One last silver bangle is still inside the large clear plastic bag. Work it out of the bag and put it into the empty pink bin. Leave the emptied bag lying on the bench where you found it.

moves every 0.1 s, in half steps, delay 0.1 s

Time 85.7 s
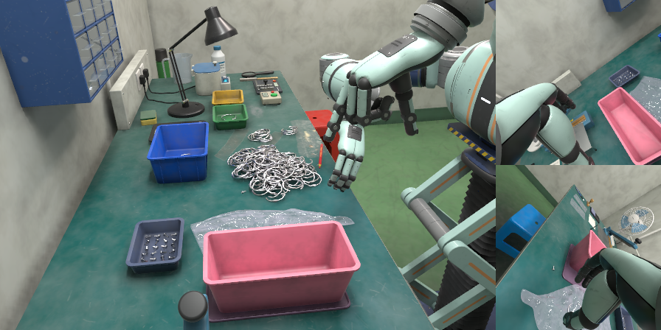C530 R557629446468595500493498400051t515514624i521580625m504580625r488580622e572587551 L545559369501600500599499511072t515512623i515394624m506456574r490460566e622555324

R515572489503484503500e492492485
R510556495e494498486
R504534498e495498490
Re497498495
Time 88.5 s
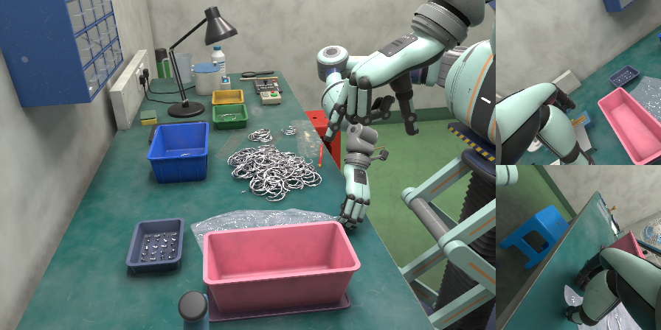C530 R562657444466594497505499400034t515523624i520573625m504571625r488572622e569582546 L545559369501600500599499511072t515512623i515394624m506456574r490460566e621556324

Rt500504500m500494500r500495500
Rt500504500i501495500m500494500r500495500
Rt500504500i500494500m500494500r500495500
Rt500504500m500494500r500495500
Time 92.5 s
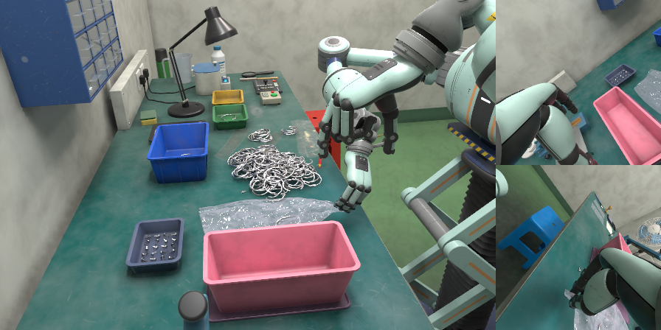C530 R562645445466594499502500400000t515538625i521550625m502549626r487547622e570575547 L540569371501600500600499506053t515500625i516408625m506456574r490460566e620559324

R503402500500506500500 L462586522501512501500t500489485i500510485
R504400501500506500500 L463584520500512503500t500490485i500509487
R506404500500506500500t502520493 L467576519499512501500t501491489i501509492
R506408500500506500500e520440499 L473562516501510501500t501491495i501509497
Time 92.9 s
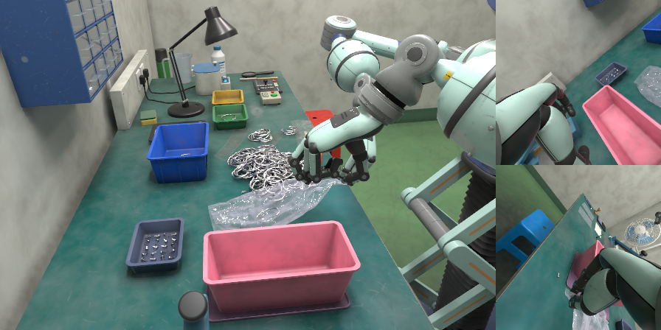C530 R562625445466594500498500400000t516537625i522550626m503549626r487547622e573560548 L532587375500600500600500497031t516485609i516422609m506456574r490460566e617565323

R504408498500508500500m502493496 L479544511501508501500t501490498i501509499
R504408501500508500500 L489526506t501489500i501505500
R506408500500506500500 L497510503i501505500
R504408501500506500500 L503504503500500500500t500502500i500502499
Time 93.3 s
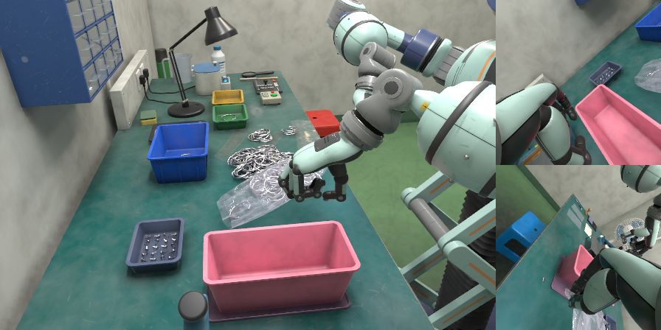C530 R562603445466594502492499400000t516538625i522551626m504549626r487547622e579545549 L527595377500600500600500492013t517472607i517432608m506456574r490460566e615570324

R503410500500508500500e517464493 L504498501t500499498i501509497m500500498r500500498
R503412500500508500500e517466493 Lt500504500i500502500m500500501r499500500
R506414500500506500500 Lt500498500m500500501
R504418501500506500500 Lt500498499i500501500m500500501
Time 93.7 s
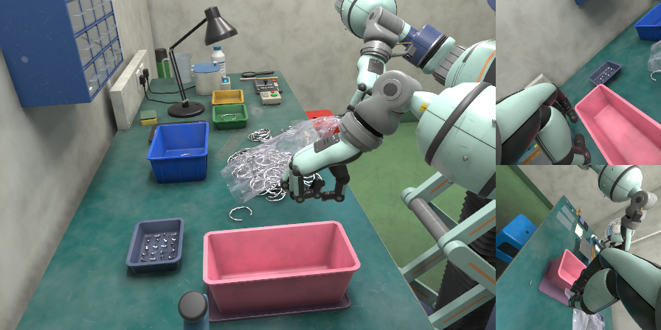C530 R562584445466594504487499401000t516538625i522551626m504549626r487547622e585536549 L527595377500600500600500492012t517474606i518436607m506457574r490460566e615570324

R504438501 Lt501490496i502509496m500500497r500500498
R503460500501504501500 Lt501499500i500499500m500499500r501500500
R503480500 Lt500501502m500500501
Lr500500501
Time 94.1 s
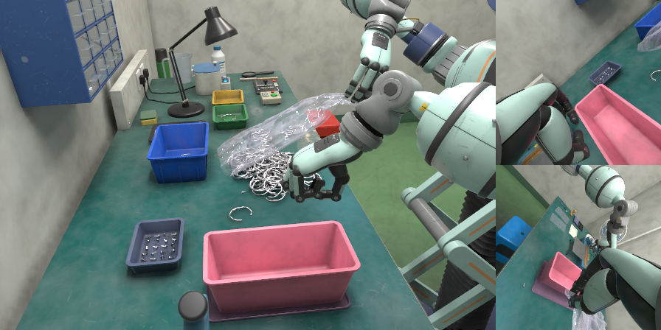C530 R562575445466594506484500401000t516538625i522551626m504549626r487547622e587532548 L527595377500600500600500492008t518469605i518437607m506456574r490460566e615570324

Li499498501
R503500500
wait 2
L504498501
hold
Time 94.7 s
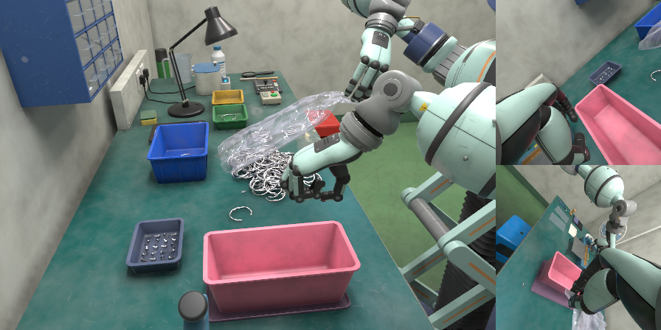C530 R562575445466594506484500401000t516538625i522551626m504549626r487547622e587532548 L528595377500600500600500492010t517471607i517435608m506457574r490460566e615570324

L504496501
hold
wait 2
R501496511500502500500
R497492527500506500500 L503500503
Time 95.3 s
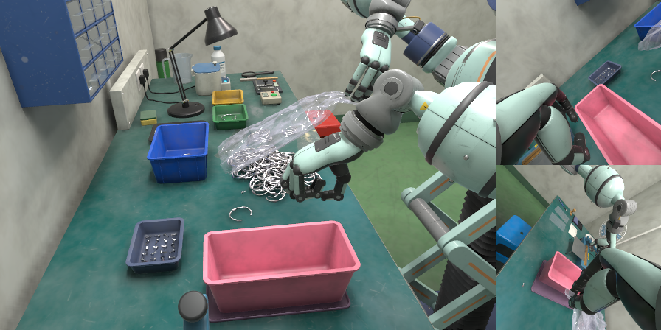C530 R562575445466594506484500401000t516538625i522551626m504549626r487547622e587532549 L528595377500600500600500492010t517471607i517435608m506457574r490460566e615570324

R493484553500512503500e515510535 L498502511
R490476574502518504500e527510548 L490506523
R485472591502524504500e533514556 L480512544500498500500
R483472600502526504500e535522560 L468518563500496500500
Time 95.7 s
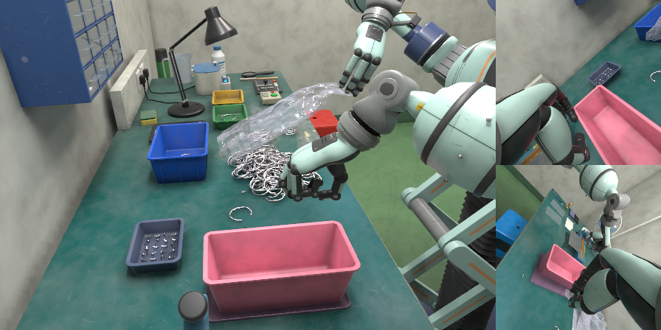C530 R559572457465593510474500403000t516538625i522551626m504549626r487547622e594533560 L526596380500600500600500492010t517471607i517435608m506457574r490460566e611570327

R482470604503526505500t501522492i498488495m500492496e536524559 L458524577500494500500
R482470604503526505500e536526553 L452528586500494500500e420500568
R482468604503526505500t502525489i498486494m501491495e534526546 L453528589500494503500
R482470602503526505500t503529486i498483492m502490494e531526541 L453526589500494503500
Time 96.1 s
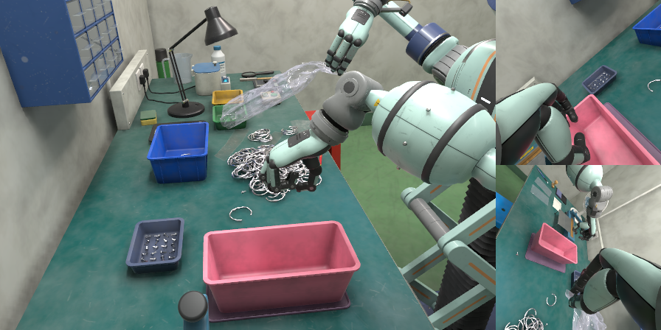C530 R555566479464592517456500410000t516538625i521551626m503549627r487547622e604538573 L516602396501600500600499496010t517471607i517435608m506457574r490460566e597569338

R483472594503524505500t503532484i497481491m502488493e524524533 L454528590500494500500
R486474584503522503500t502531485m500489493e518522524 L453528592500494500500
R491480561503516503500t502527488i498483493m500490495e509514514 L451528591500494503500
R495488539503510503500t500519492i497488495m502494496 L453528589500494503500
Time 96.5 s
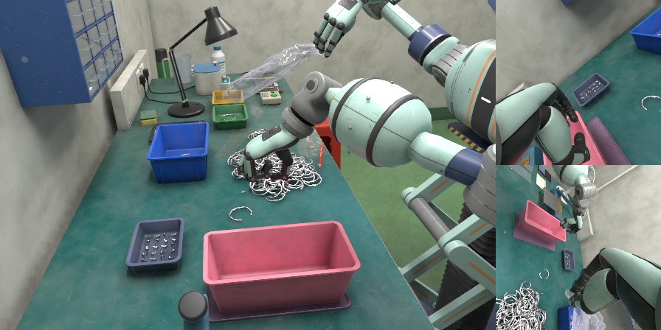C530 R551561497465590524443500418000t517539625i523551626m502548626r487547622e610542579 L507607413501600500600499500010t517471607i517435608m506457574r490460566e587569351

R499492516m502494497 L454526588500494503500
R502496504 L454528588501494501500
L454530588501494501500
L455536586500494503500
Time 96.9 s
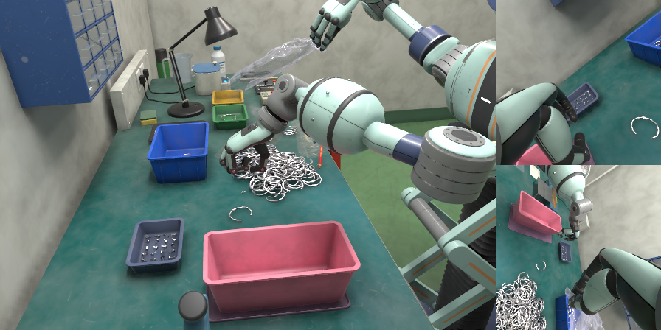C530 R550559502465590527440500420000t517538625i520551626m504548626r487547622e612543581 L495614434501600500600499505010t517471607i517435608m506457574r490460566e576573376

L459550579500494503500
L468566565e486536611
L481582548
L493590529500498503500
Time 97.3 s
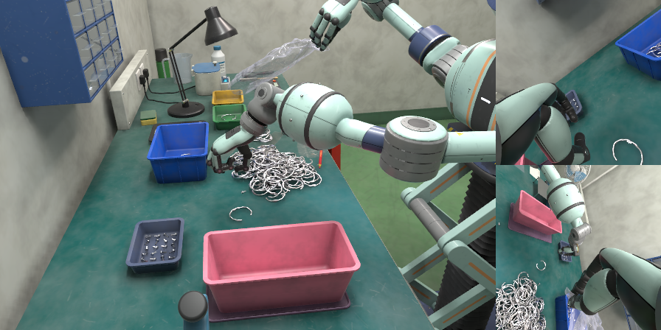C530 R550559502465590527440500420000t517538625i520551626m504547626r487547622e612543581 L487625449501600500600499509010t517471607i517435608m506457574r490460566e573577393

L499590516
L503584511
L505558507
L507534504500500500500
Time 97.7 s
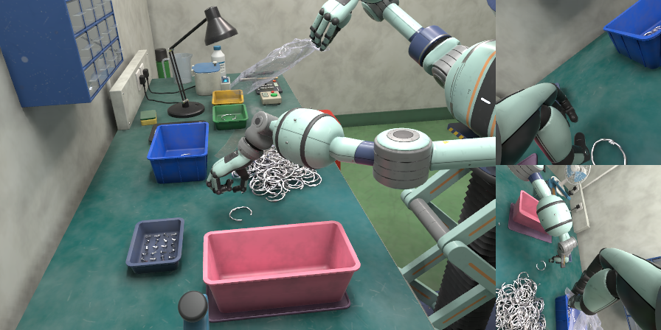C530 R550559502465590527440500420000t517538625i520551626m504547626r487547622e612543581 L485644453500600500600500510010t517471607i517435608m506457574r490460566e573587400

L506514500
hold
hold
hold
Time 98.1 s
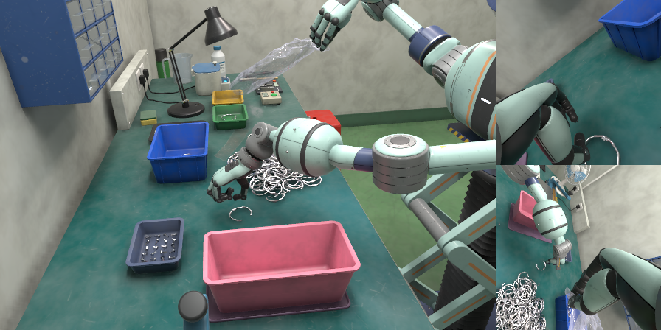C530 R550559502465590527440500420000t517538625i520551626m504547626r487547622e612543581 L485648454500600500600500510010t517471607i517435608m506457574r490460566e574590401

hold
L506508500
L506518500
L506530500
L506534500
L507536498
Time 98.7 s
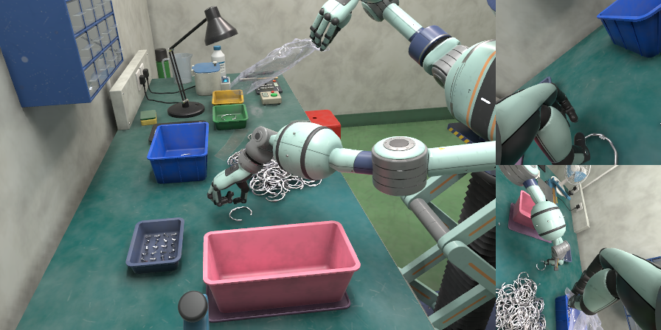C530 R550559502465590527440500420000t517538625i520551626m504547626r487547622e612543581 L485652454500600500600500510010t517471607i517435608m506457574r490460566e574592403

L507536498
L505530497
L507522498
L507512498
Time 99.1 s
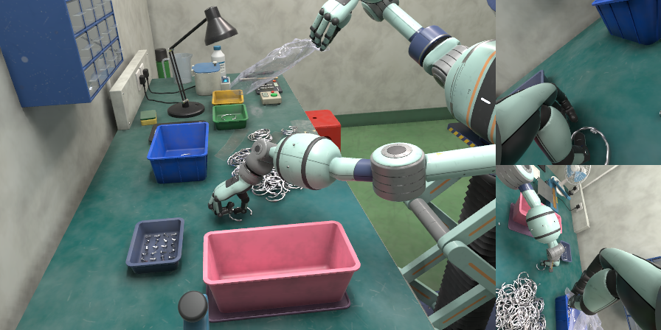C530 R550559502465590527440500420000t517538625i520551626m504547626r487547622e612543581 L484660454500600500600500510010t517471607i517435608m506457574r490460566e575596405

hold
hold
Lt500498500i500501501
Lt500495500i500504501
hold
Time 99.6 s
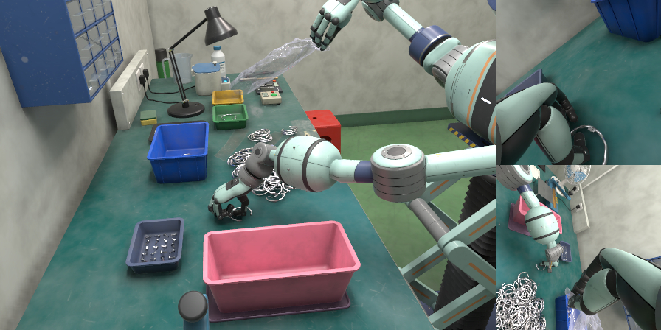C530 R550559502465590527440500420000t517538625i520551626m504547626r487547622e612543581 L484662454500600500600500510010t517471606i518435607m506457574r490460566e575597405

Li500505500
Li500505500
Lt500499500
Lt500498500i500504500
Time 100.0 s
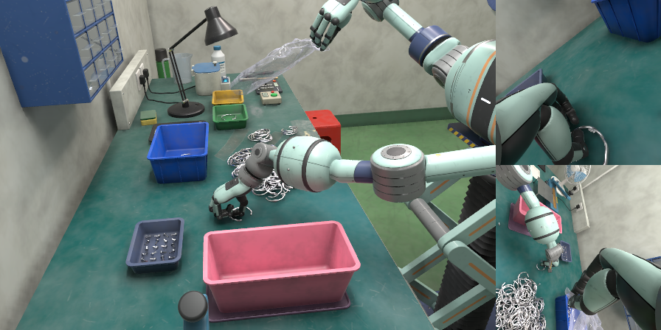C530 R550559502465590527440500420000t517538625i520551626m504547626r487547622e612543581 L484662454500600500600500510002t517466606i518441607m506457574r490460566e575597405

Lt500498500i500504501
Lt500497500i500504501
Li500504501
Lt500497500i500505500
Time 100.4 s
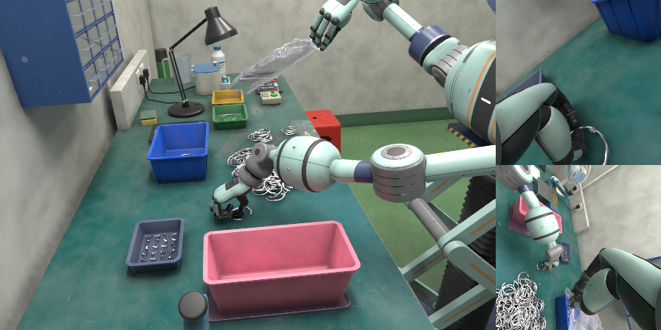C530 R550559502465590527440500420000t517538625i520551626m504547626r487547622e612543581 L484662454500600500600500510000t517464606i519444608m506457574r490460566e575597405

hold
Lt500499500i500500501
Lt500499499i500501499
Lt501497498i501503498m500500497r500500498
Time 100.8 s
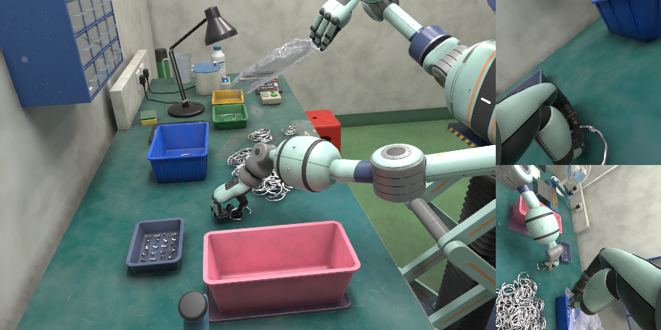C530 R550559502465590527440500420000t517538625i520551626m504547626r487547622e612543581 L484661454500600500600500510000t517462607i519446608m506457574r490460566e575597405

Lr500500497
Lm500500497r500500497
Li500503499m500500497r500500497
Lt500497498i500504499m500500497r500500497
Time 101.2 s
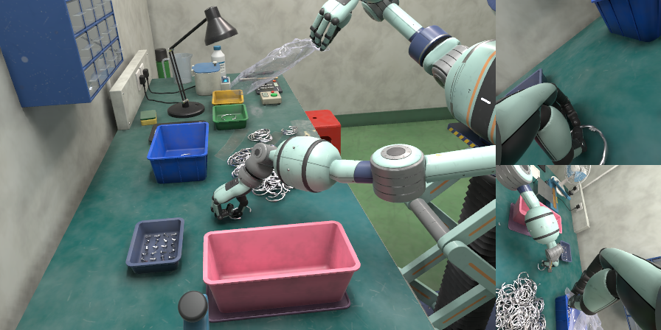C530 R550559502465590527440500420000t517538625i520551626m504547626r487547622e612543581 L484662454500600500600500510000t518461606i519447607m506457571r490460563e575597405

Lt500496498m500500497
L510494498i501505498m500500497r500499497
L510488498
L508480497t501494497i501505498m500500497r500499497e501494520
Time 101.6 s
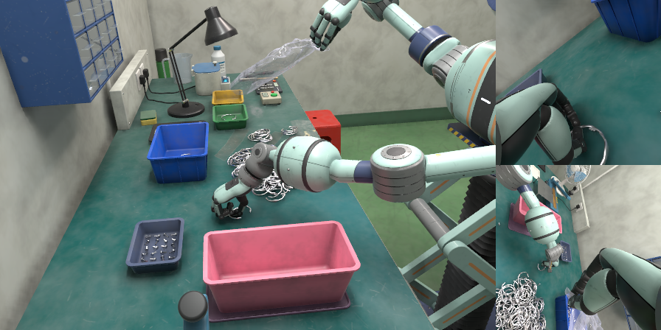C530 R550559502465590527440500420000t517538625i520551626m504547626r487547622e612543581 L484662454500600500600500510000t517461606i519447607m506456568r490459560e575597405

L508474497e501486514
L510472495e499490513
L510474495m500499498r500499499
L509466492
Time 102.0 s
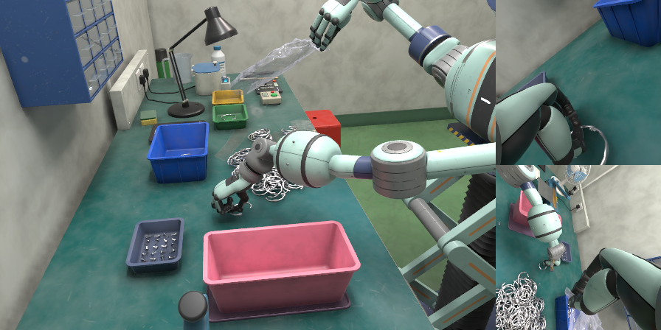C530 R550559502465590527440500420000t517538625i520551626m504547626r487547622e612543581 L485658453500600500600500510000t518461606i519447607m506456565r490458557e574594403

L509456490
L511434485
L512414481
L514398478e496454483
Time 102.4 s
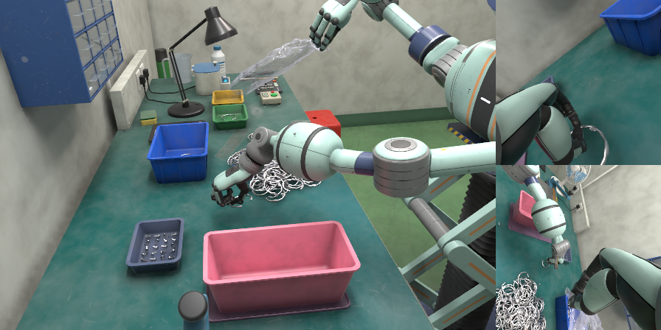C530 R550559502465590527440500420000t517538625i520551626m504547626r487547622e612543581 L485649452500600500600500510000t518461606i519447607m506455563r490457556e574590399

L516398474e499452480
L519398464e500452473
L526410450
L530426433
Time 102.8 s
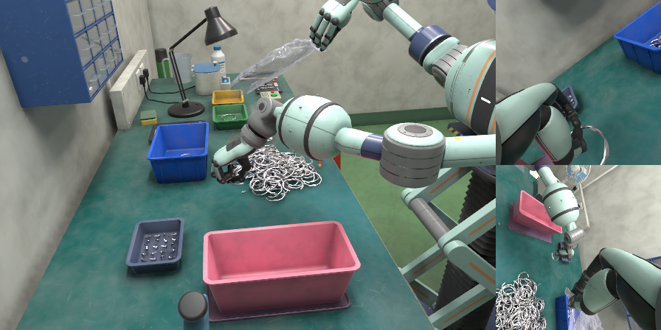C530 R550560502465590527440500420000t517538625i520551626m504547626r487547622e612544581 L488628446500600500600500510000t518461606i519447607m506455563r490457556e574578389

L536450414
L541474403
L544494403e529508413
L544504400e534506417
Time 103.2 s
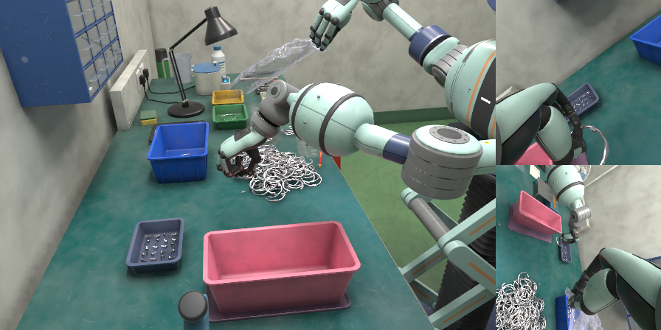C530 R550559502465590527440500420000t517538625i520551626m504547626r487547622e612543581 L494616429499600500600501509000t518461606i519447607m506455563r490457556e578573371

L544504400
L544504400
L543502401
L540504410
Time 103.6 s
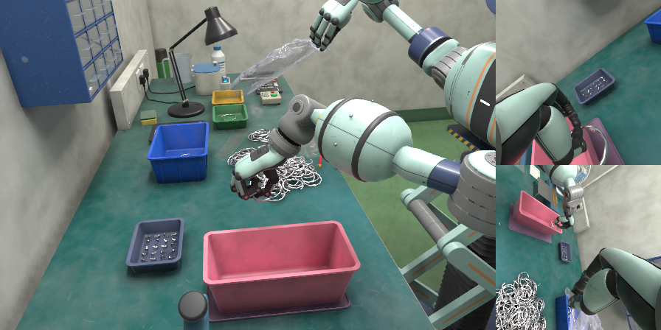C530 R550559502465590527440500420000t517538625i520551626m504547626r487547622e612544580 L503617408499600500600501509000t518461606i519447607m506455563r490457556e587574350

L535502422
L525502445e524506470
L518500465
L509498487
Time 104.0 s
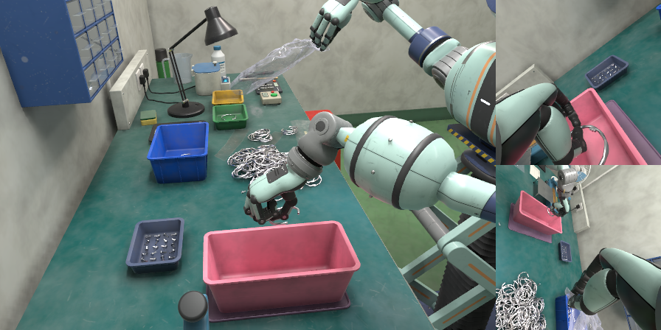C530 R550559502465590527440500420000t517538625i520551626m504547626r487547622e612543581 L510618391500600500600500510000t518461606i519447607m506455563r490457556e598576337

hold
hold
hold
hold
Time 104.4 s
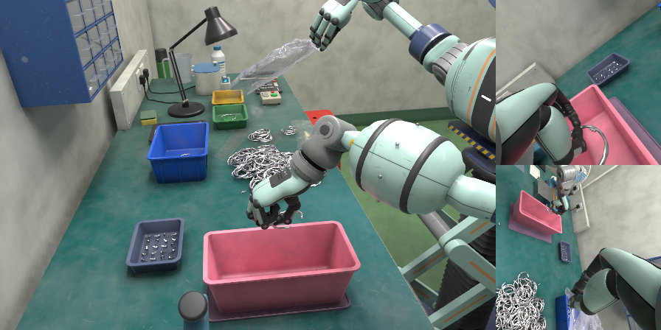C530 R550560502465590527440500420000t517538625i520551626m504547626r487547622e612543581 L511618390500600500600500509000t518461606i519447607m506455563r490457556e599576336

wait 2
L503498500
L503502500
L503512500
L503530500
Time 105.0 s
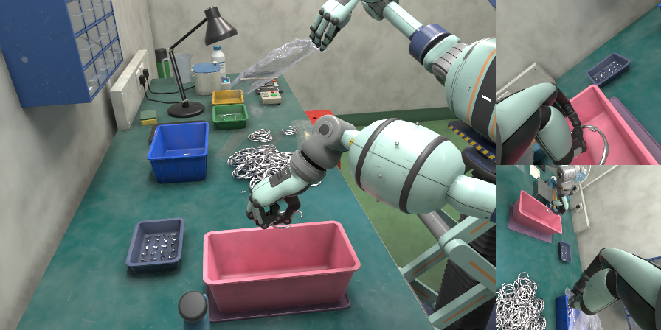C530 R550559502465590527440500420000t517538625i520551626m504547626r487547622e612543581 L510618390500600500600500509000t518461606i519447607m506455563r490457556e599576336

L503552500
R503500494 L503572500
R503500481500498500500 L504590501
R503502460500492500500 L503594500e491546513
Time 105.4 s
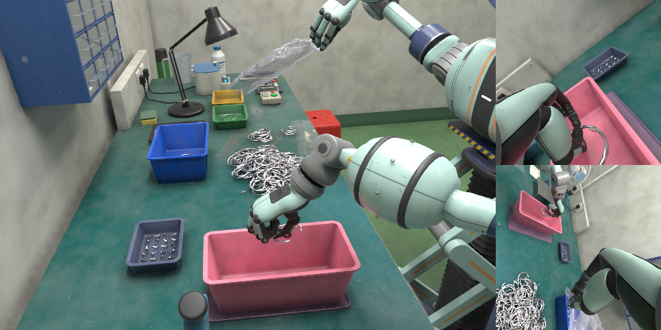C530 R550560502465590527440500420000t517538625i520551626m504547626r487547622e612542581 L510629389500600500600500510000t518461606i519447607m506455563r490457556e599581336

R505504432500488500500 L503588500e487540518
R505506410500484500500 L503570500e487532518
R506508395499482501500 L504556501
R505508389499480501500t501522492i500487495m500493496 L503544500
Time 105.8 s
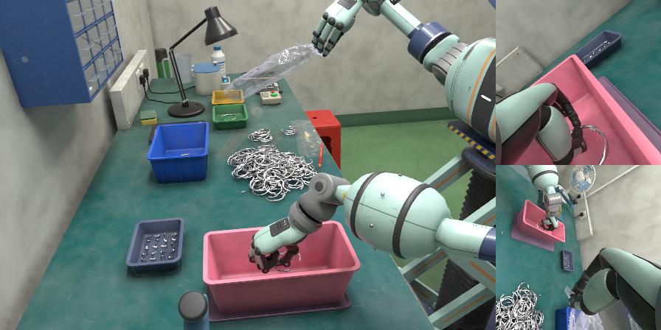C530 R550561489463590524446501416000t517538625i520551626m504547626r487547622e606537574 L510647389500600500600500510000t518461606i519447607m506455563r490457556e599588337

R507508388500480500500e440470420 L501540501
R505508389500480500500t501526489i499485493m501492495e443472417 L503534503
R505510389499480501500t501530487i496484493m502491495e444480415 L504528501
R507510388497480500500t503533484i498481491m503490494e444488412 L503518500t500496498i500503499
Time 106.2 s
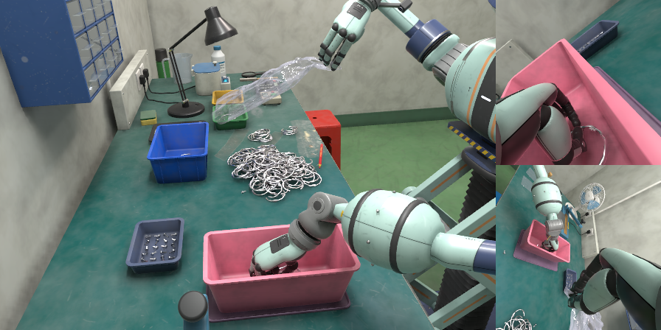C530 R550563465460590519459501409000t517538625i521550625m502547626r487547622e596529559 L510656389500600500600500510000t518461606i519447607m506455563r490457556e599593338

R505510389497480500500t504536482i500479490e448496408 Lt500499500i500501500
R504516391499480501500t504539479i497477488m503489493 Lt500501500i500499500
R506530395500478500500 L504498501
R506550409500478500500 Lt500502500i500498500
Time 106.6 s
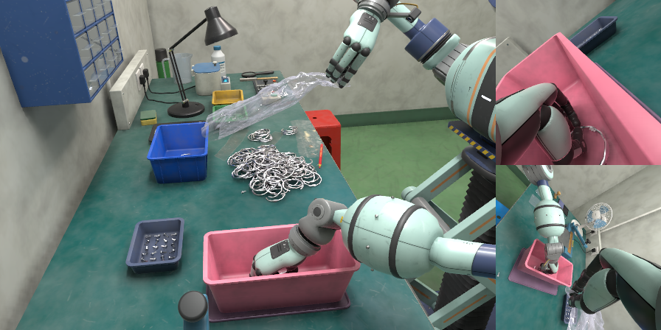C530 R551566441458590512472500404000t517539625i521552626m502547626r487547622e587526541 L510659389500600499600500510000t517462607i519447608m506455563r490457556e599594338

R505576432499478499500 Lt500502500i500498500
R505594459499480499500m501488492e455554473 Lt500505500i499495500
R503608484499482499500e460558491 Lt500508500i499491500m500501505r500501504
R504610501499486499500 L503492500t500507501i499491500m500500506r500502506
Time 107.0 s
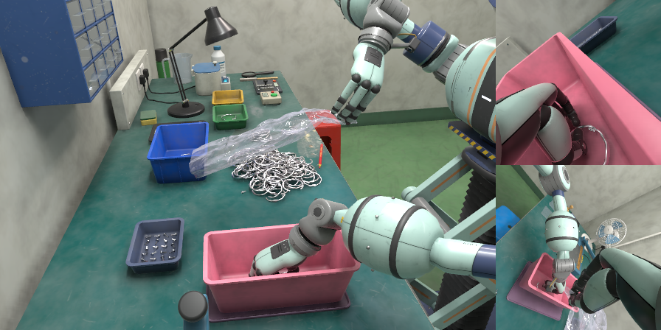C530 R551581426458590506487501401000t517540625i521552626m504548626r487547622e578532529 L511659389500600500600500510000t517464606i519444607m506455563r490457556e599594338

R506614508499486499500t502532484i498478490m501490494 L503480500t500504500i499494500m500500506r500502507
R508612512500486497500t501524490i498483493m501492496 L503460500t500501500m500500506r500501505
R510610519500486497500t500519493i499486495m501494497 L503434500m500501505r500500503
R516608527500486497500 L503410500r500500502
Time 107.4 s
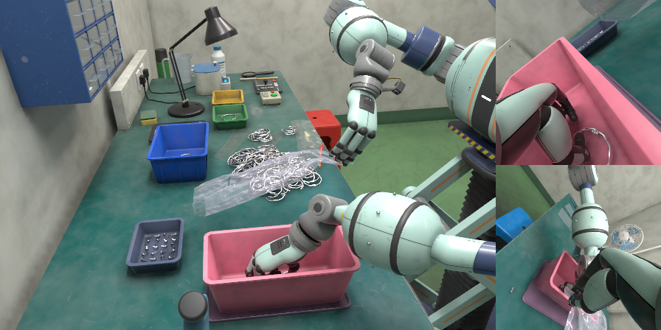C530 R552605426459591501498500400000t517540625i521553626m504548626r487547622e572544531 L510655389500600500600500510010t517471606i518435608m506456570r490460564e599592337

R522608533501486496500e483570525 L503394503
R523604537500486494500e490556523 L506390500e488452505
R526604540500486494500e497532516 L508386494
R528598538501486496500e497516506 L515390486
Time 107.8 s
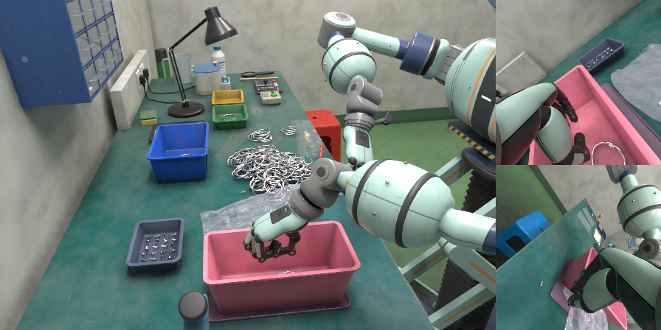C530 R555627433462592497509500400000t518539625i522552626m505548626r487547622e569557536 L511635390500600500600500510010t517471607i518435608m506457574r490460566e599583336

R525590535501488496500e497514497 L528396477
R523576528501490496500 L539406465
R518564522501494496500 L547422459
R515552513501496499500 L542440462
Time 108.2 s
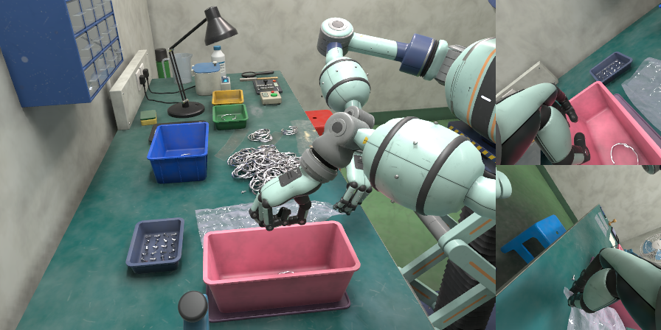C530 R561648440466594493518500402000t518539625i522552626m505548626r487547622e568565540 L517611384500600500600500509010t517471606i518435608m506457574r490460566e606573330

R510540507 L531460474
R509528502t499518493i498488496m500495497r500501500 L519478485
R506514500t498506497i498499499m499505499r499509501 L509490492
R506504500t498491499i499513501m499517499r499516501
